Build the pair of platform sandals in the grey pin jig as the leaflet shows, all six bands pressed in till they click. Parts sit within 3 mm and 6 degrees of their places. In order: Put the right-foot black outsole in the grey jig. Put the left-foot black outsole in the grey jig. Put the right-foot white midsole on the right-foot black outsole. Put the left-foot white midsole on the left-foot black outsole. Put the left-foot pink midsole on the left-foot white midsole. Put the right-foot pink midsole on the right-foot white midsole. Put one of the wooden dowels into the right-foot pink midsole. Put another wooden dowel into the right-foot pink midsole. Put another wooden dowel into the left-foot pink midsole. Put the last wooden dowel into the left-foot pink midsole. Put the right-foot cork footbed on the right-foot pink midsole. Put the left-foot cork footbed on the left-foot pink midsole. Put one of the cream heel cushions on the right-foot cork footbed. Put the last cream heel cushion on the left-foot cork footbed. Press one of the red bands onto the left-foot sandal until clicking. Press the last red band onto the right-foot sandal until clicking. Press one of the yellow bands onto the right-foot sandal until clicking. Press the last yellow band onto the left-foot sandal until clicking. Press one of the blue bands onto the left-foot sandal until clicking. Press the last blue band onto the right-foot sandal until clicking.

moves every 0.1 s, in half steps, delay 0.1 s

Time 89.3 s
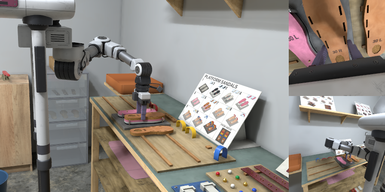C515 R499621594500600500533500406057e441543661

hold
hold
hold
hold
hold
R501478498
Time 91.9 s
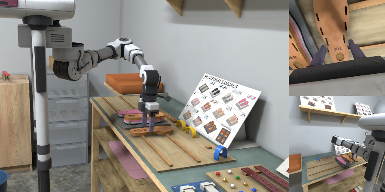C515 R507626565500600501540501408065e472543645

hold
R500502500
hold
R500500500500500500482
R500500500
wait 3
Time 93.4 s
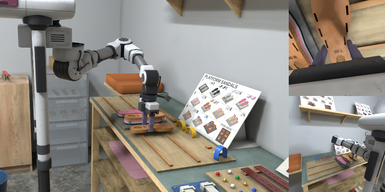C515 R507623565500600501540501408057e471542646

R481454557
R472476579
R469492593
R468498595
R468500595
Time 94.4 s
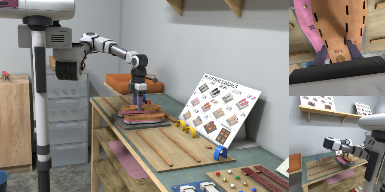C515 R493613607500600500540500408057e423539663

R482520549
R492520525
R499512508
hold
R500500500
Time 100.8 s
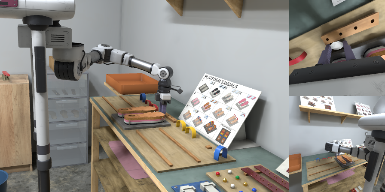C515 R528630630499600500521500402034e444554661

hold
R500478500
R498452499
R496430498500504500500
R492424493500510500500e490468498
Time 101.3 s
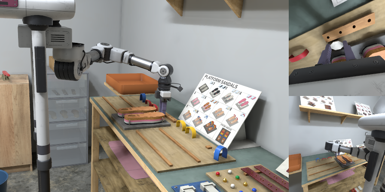C515 R528625630499600500521500402034e444551661

R475440472500526500500
R454462453500546500500
R444482442500558500500
R441496439500560500500
R441502439500560500500
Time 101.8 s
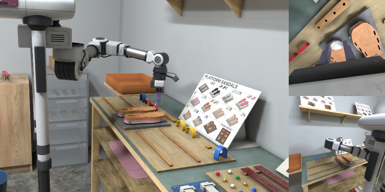C515 R519612622500600500490500401034e438544662

R441504439499560502500
R441504439499562502500
R443504438500562500500
R442502440498560499500
R441504439499560502500
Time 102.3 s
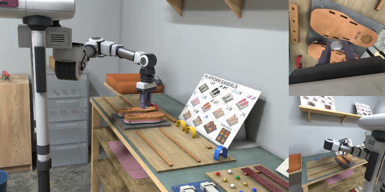C515 R503612605500600501437501422034e433545663

R445506443499556502500
R453508451500548500500
R465512464500536500500
R479518476500522500500
R491516490499510502500
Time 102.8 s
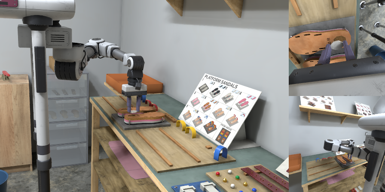C515 R490614591500600501409501459034e434546663

R497510497
hold
R500502500
hold
hold
R501504498
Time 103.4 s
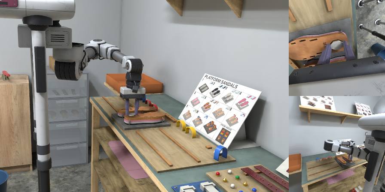C515 R488617590499600501407500463034e435547663

R503508499
R503508499
R500508500
hold
hold
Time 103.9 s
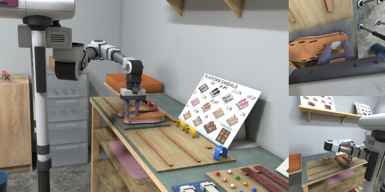C515 R489618590500600501407500463034e436548663

hold
hold
hold
hold
R499502502
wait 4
R500502500500500500510
R500500500500500500509
Re499508502
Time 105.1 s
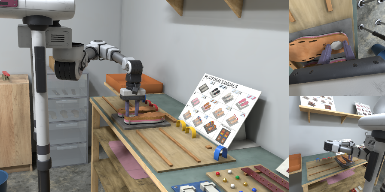C515 R488618590500600501407500463034e436548663

hold
hold
R500502500
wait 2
R507476494
R517454485
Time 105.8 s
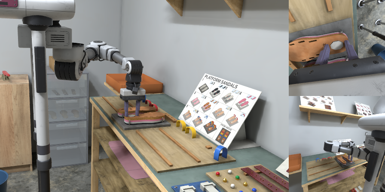C515 R488619590500600501407500463043e436549663

R545458464500502500500
R570476444
R586492433
R589500430
R589502430498500499500
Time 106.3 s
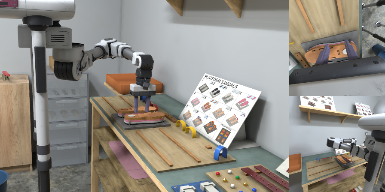C515 R502611579499600501407500464043e455545656

R589504430
R589506430498502499500
R590506429
R590504429
R589504430
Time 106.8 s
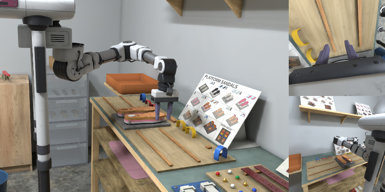C515 R526611560499600500406499465043e480546638

R589504430
R589504430
R589506430499502497500
R588506432
R590506433
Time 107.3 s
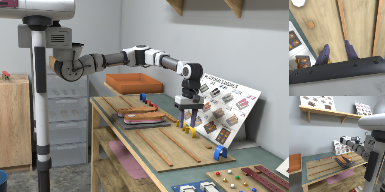C515 R550612541499600500406499465043e497549615

R590506433
R587510434
R578514441501502498500
R556518458
R532520479
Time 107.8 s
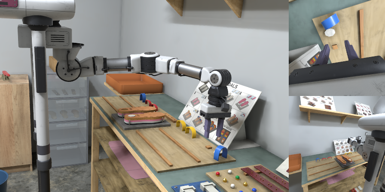C515 R572614522499600500406499466043e507553585

R516514493
hold
hold
hold
R501516503500498500500
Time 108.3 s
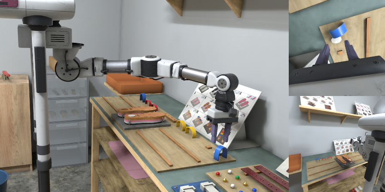C515 R576617519500600500406500466043e507556578

R503534503500496500500
R503544503500496500500
R502544501498496499500
R500536500
R500524500
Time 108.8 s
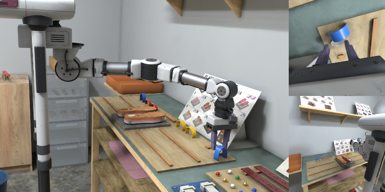C515 R577625520500600500407500464043e508560578

R500512500
hold
hold
R500500500500500500487
hold
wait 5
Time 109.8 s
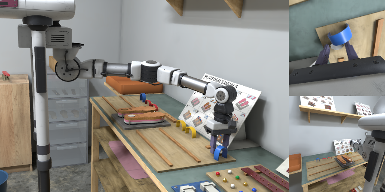C515 R577628520500600499407500464043e508561579

hold
hold
R500500500500500500495
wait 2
R500474500
R499446502
R496424505
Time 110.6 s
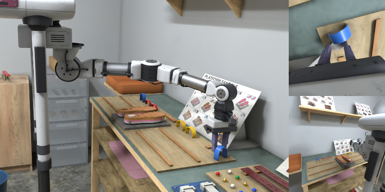C515 R577624520501600499407500464034e507560579

R490420509
R467436532
R442460556
R427482574
R419498577501500503500
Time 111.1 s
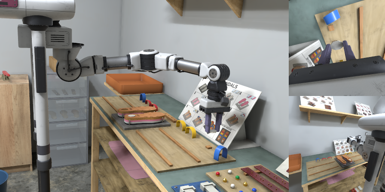C515 R568609528501600499407501464034e505550591

R417504576e462498608
R417504576e456500603
R418506579
R418506579
R419504577
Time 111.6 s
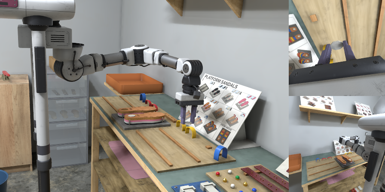C515 R546610549501600500407500464034e494548621

R419504577
R419506577
R419506577
R419506577
R419504577
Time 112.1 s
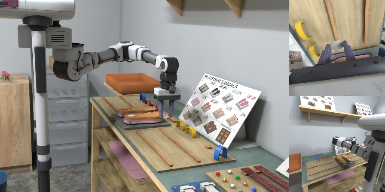C515 R525611570500600500407500464034e475546643

R421504578
R421506578
R419506577502500501500
R419504577
R419504577
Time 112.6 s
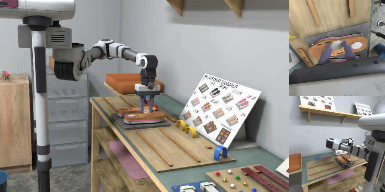C515 R503612591500600500407500464034e448546659

R419506577
R421506576
R426508571
R441514556
R461520538
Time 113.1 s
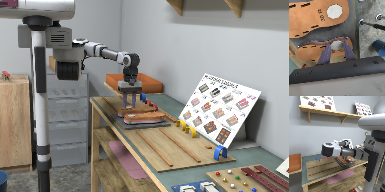C515 R482614611500600500407500464034e412548665

R481518520
R495512507
hold
R500502500
hold
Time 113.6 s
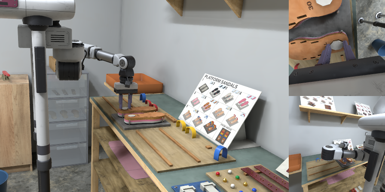C515 R479617615499600500407499464034e403550664

hold
R501504498
R501506498498498499500
R501508498
R500508500
hold
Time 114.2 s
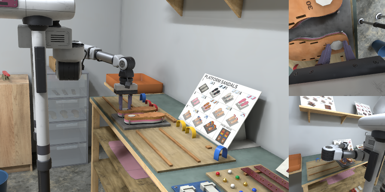C515 R479618614500600499407499463034e403551664

hold
R498502499
R498500499500500500510
R500500500500500500509
R500500500
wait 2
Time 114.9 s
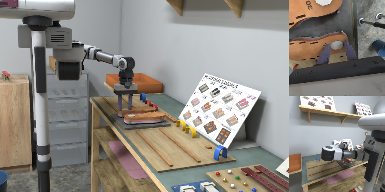C515 R479618614500600500407500463044e403551664

hold
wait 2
R502478505500498500500
R507458516500490500500
R519460544500470500500
R533474572500452500528e494496498
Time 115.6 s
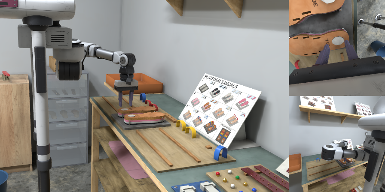C515 R480613617500600500410500457043e402549664

R542490588500444500500e500500500
R543502591500440500500
R542508593500438500500
R542508593501438498500
R542508593501440498500
